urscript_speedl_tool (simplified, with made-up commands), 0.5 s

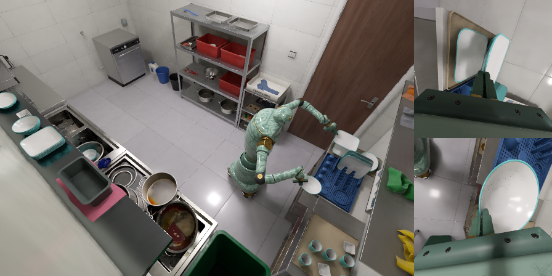R 787 1513 783, 40 92 -1, 91 -40 -13, 2. L 1333 1533 1355, 69 50 -52, 39 -86 -32, 3. Base. Camera 2499, 1 76 65, 100 -1 0

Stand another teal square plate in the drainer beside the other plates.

right: speedl(in_tool([0.000, 0.000, 0.000, 0.00, 0.00, 0.00]), a=5)
right: rq_move(255)
left: speedl(in_tool([-0.040, 0.194, -0.010, 0.04, 0.25, 0.66]), a=5)
left: rq_move(255)
set_base([0.000, 0.000, 0.000])
